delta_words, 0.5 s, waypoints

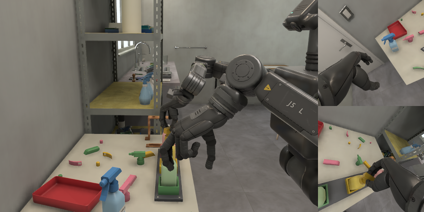R 41 366 1012, 0 100 0, -70 0 72, 13, tips 15 33 124, 24 61 125, 7 61 125, -10 42 56, -22 42 51. L 68 272 526, 0 100 0, 100 0 -2, 68, tips 15 -5 124, 24 -88 125, 6 -89 125, -10 -40 66, -22 -39 59. Base. Camera 564, 0 26 97, 100 0 0

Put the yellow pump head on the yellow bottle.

R up 8 ccw 1 open 3t500499500i500502500m500502500r500500500l500500500 L right 0 tipaway 0 open 1t500500500i500500500m500500500r500500499l500500500 B500500500
